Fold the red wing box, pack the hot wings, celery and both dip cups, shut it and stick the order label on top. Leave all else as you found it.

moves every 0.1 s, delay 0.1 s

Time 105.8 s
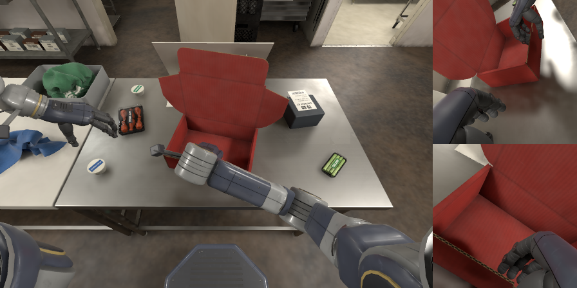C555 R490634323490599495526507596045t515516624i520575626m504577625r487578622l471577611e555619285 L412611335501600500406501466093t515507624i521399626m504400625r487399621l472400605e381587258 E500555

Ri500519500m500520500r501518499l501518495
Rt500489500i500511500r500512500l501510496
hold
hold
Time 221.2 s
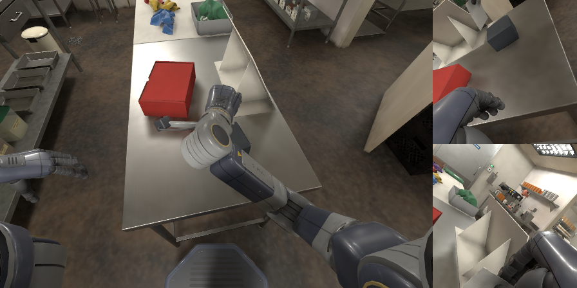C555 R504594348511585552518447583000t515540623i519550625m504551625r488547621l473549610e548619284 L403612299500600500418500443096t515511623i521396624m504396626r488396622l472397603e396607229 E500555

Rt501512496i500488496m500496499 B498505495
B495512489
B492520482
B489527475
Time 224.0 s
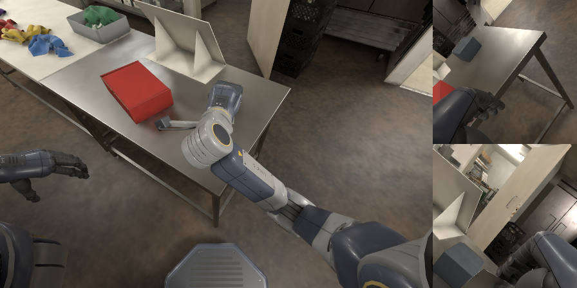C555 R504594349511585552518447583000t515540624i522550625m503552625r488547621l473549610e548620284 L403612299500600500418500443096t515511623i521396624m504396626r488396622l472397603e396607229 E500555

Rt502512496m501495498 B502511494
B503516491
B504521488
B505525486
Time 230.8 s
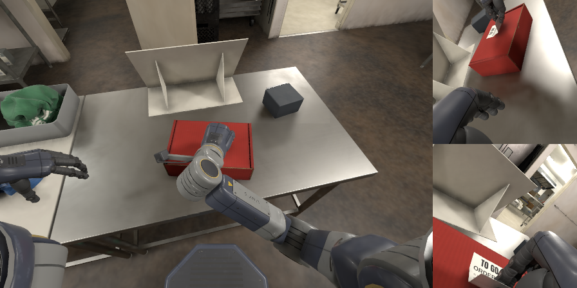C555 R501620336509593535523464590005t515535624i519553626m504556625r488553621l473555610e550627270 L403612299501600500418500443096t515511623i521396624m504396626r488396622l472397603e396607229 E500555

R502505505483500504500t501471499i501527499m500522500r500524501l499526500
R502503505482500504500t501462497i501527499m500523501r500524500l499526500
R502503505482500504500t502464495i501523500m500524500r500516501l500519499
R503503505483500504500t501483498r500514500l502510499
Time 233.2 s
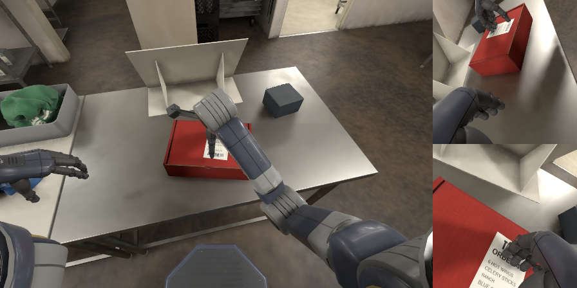C555 R500623337496598481519519596074t515503624i523593625m504592625r488591621l472592608e544618285 L403612299501600500418500443096t515511623i521396624m504396626r488396622l472397603e396607229 E500555

Ri499497500
Ri498499500
Ri498499500
R500503498i499500500
R498496499500500501500e481503489
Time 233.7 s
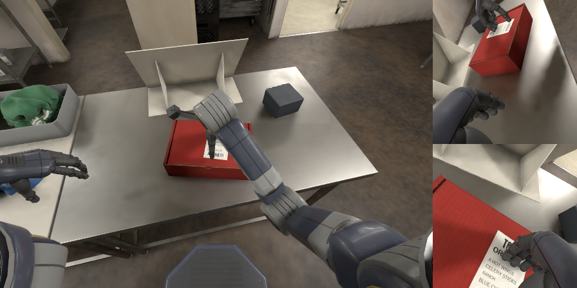C555 R500623337496598481519519596072t515503624i521590625m504590625r488591621l472592608e544619285 L403612299501600500418500443096t515511623i521396624m504396626r488396622l472397603e396607229 E500555

R500494498502500500500e464506475
R502497501507500498500m500501499e475507475
R503501506512500497500m500502499
R503505510512501497500
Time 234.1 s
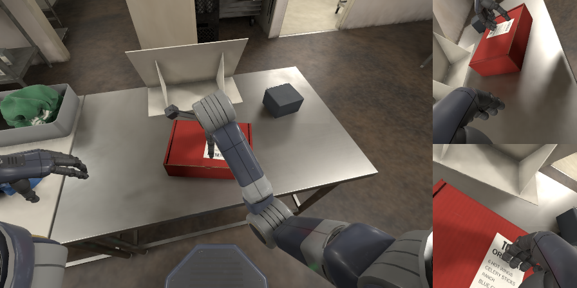C555 R500621338497599488519512597071t515503624i521590625m504589626r488591621l472592608e535622276 L403612299501600500418501443096t515511623i521396624m504396626r488396622l472397603e396607229 E500555

R502508509510501498500
R501510505507500499500
R501509500
R501505498501500500500
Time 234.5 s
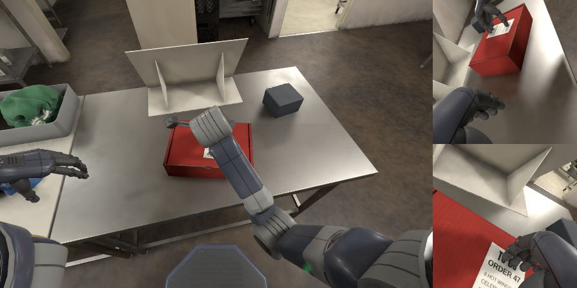C555 R501624342500600500520499598072t515503624i521590625m504590625r488591621l472592608e537624272 L403612299500600500418500443096t515511623i521396624m504396626r488396622l472397603e396607229 E500555

R501505498500500500500
R501505499
hold
Rm500501501
hold
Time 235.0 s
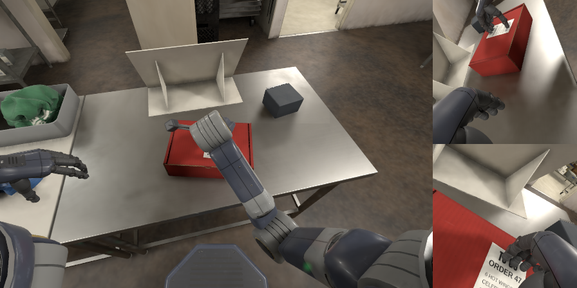C555 R501625342500600503520497598072t515503624i521590625m504590625r488591621l472592608e538624272 L403612299501600500418501443096t515511623i521396624m504396626r488396622l472397603e396607230 E500555

Rt500501501
Rm500501502
R501504499t500498501i500504501m500505502r500503500l500503499
R501501499499500500500t500488499i500512500m500515501r500510500l500508496
R501497499500500500500t500482497i500515499m500523500r500513500l501508496
R501486500t500487497m500523498r500510500l500508496
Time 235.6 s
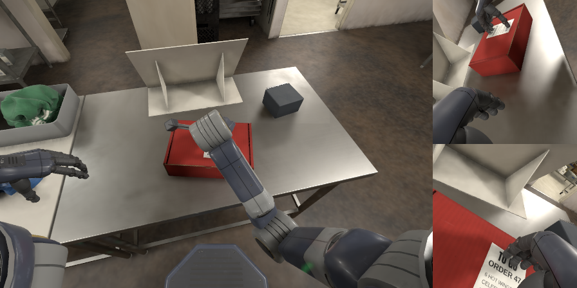C555 R501624342501600503520497598094t515493624i521601625m504602626r487600622l473596606e538624272 L403612299501600500418500443096t515511623i521396624m504396626r488396622l472397603e396607229 E500555

R501474499t500495499m500510498r500506500
R502470498500499500500m500498500r500504500l499506497
R507473496500498500500m500494501l499505498
R523482489500493500500
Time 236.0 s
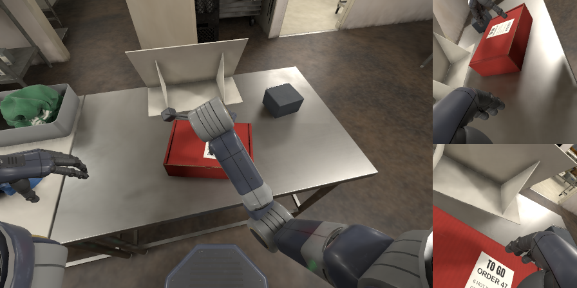C555 R502613341501600503518497598096t515487623i521606624m504609625r487607621l472603603e534620278 L403612299501600500418500443096t515511623i521396624m504396626r488396622l472397603e396607229 E500555

R539492482499488500500
R546498480499485500500m500499500
R547499479500485500500
R547499479500485500500
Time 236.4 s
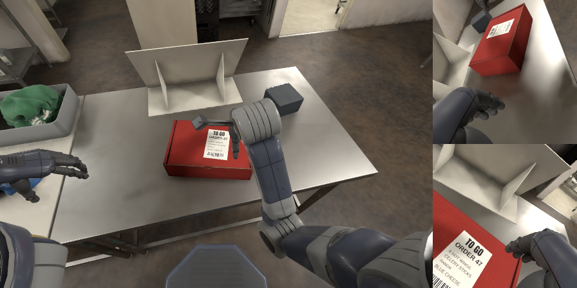C555 R520611333500600503497497600096t515488623i521606624m504607625r487607621l472603603e543625271 L403612299501600500418500443096t515511623i521396624m504396626r488396622l472397603e396607229 E500555

R546500479499485500500
R546500479499485499500
R543499481500486499500
R531498487500490500500e520501498
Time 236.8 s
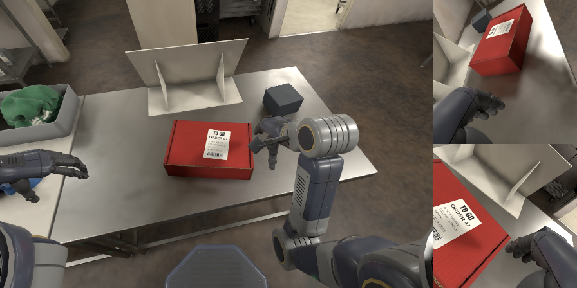C555 R538611325500600503477497597096t515488623i521606624m504607625r487607621l472603603e549628266 L403612299501600500418501443096t515511623i521396624m504396626r488396622l472397603e396607229 E500555

R519499492499494500500e529500500
R514500494499496500500e528499498
R513500494499497500500e524499497
R513499494500497500500e521499496
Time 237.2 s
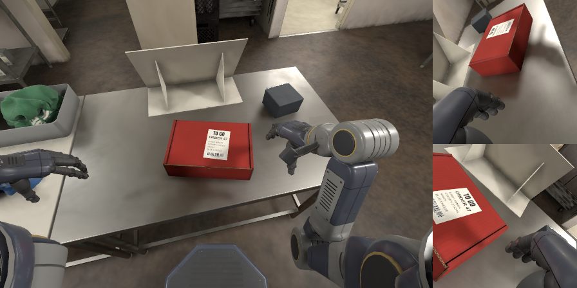C555 R546610321499600502468498595096t515488623i521606624m504607625r487607621l472603603e559628264 L402612299501600500418500443096t515511623i521396624m504396626r488396622l472397603e396607229 E500555

R513499494500496500500e518499496
R514499493500495500500e518498495
R520499491500494500500e524497491
R527498488500492500500e529495488
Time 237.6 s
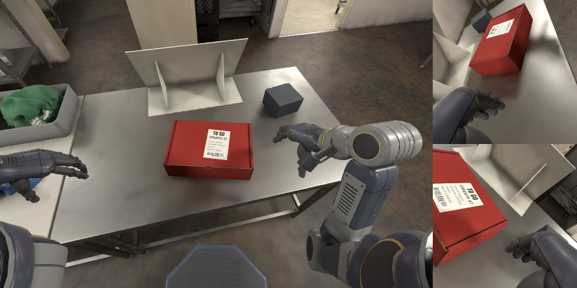C555 R554610318500600502460498592096t515488623i521606624m504607625r487607621l472603603e571627261 L402612299501600500418501443096t515511623i521396624m504396626r488396622l472397603e396607229 E500555

R532498485499490500500e531493484
R536498484499489500500e534491481
R539497483499488500500e535489478
R540496482500488500500e534486477
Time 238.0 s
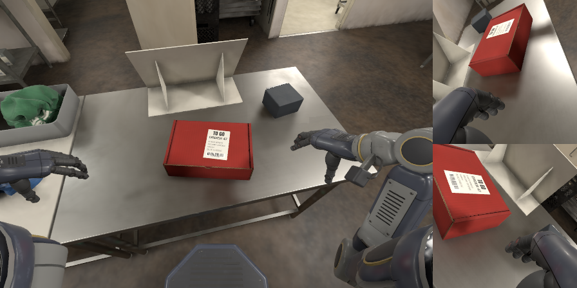C555 R566609312500600501447499585096t515488623i521606624m504607625r487607621l472603603e582625255 L402612299501600500418501443096t515511623i521396624m504396626r488396622l472397603e396607229 E500555

R539496482500488500500e531485476
R538496482499488500500e530483476
R538496483499488500500e528480475
R538496483500488500500e526478475
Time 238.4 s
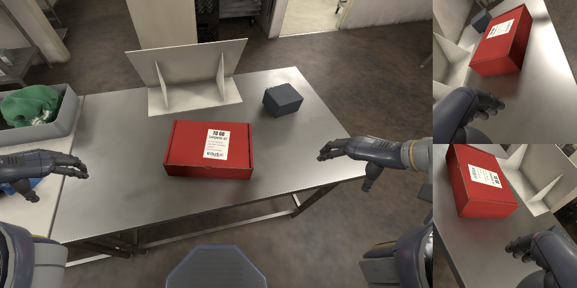C555 R583607305499600501432499573096t515488623i521606624m504607625r487607621l472603603e596618244 L402612299501600500418500443096t515511623i521396624m504396626r488396622l472397603e396607229 E500555

R536496483500488499500e524477476
R532497485499489499500e521478480
R526497488499492500500e516481485
R514498494500496500500e508490492
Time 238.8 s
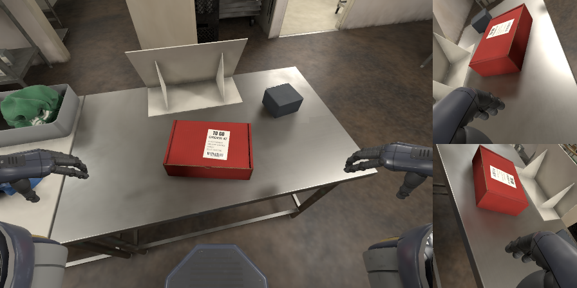C555 R600606297500600500419500559096t515488623i521606624m504607625r487607621l472603603e607606232 L402612299500600500418500443096t515511623i521396624m504396626r488396622l472397603e396607229 E500555

hold
hold
hold
hold
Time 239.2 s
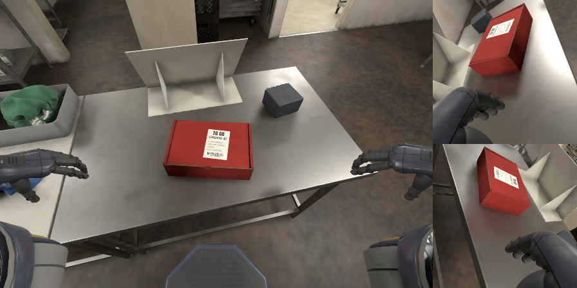C555 R601606297500600500419500558096t515488623i521606624m504607625r487607621l472603603e608606232 L402612299500600500418500443096t515511623i521396624m504396626r488396622l472397603e396607229 E500555

R499500499
hold
R499500499
hold
hold
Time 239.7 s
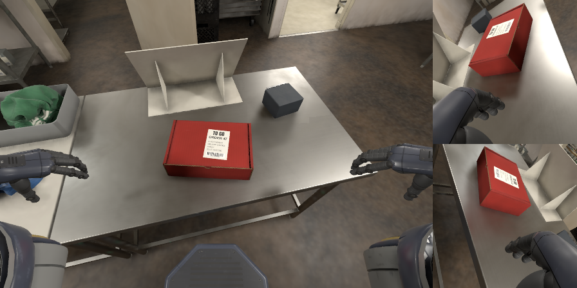C555 R600606297500600500419500558096t515488623i521606624m504607625r487607621l472603603e608606232 L402612299500600500418500443096t515511623i521396624m504396626r488396622l472397603e396607229 E500555

hold
hold
hold
hold
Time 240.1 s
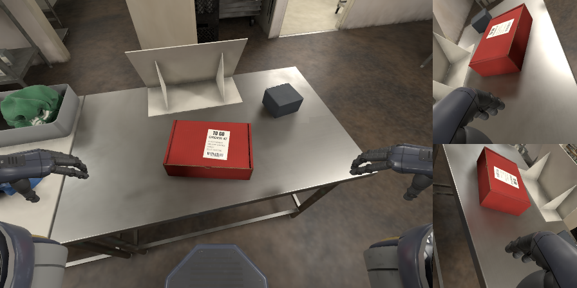C555 R600606297500600500419500558096t515488623i521606624m504607625r487607621l472603603e608606232 L402612299500600500418500443096t515511623i521396624m504396626r488396622l472397603e396607229 E500555

hold
hold
hold
hold
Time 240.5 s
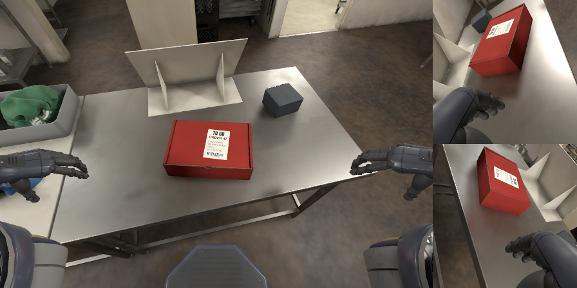C555 R600606297500600500419500558096t515488623i521606624m504607625r487607621l472603603e608606232 L402612299500600500418500443096t515511623i521396624m504396626r488396622l472397603e396607229 E500555

done
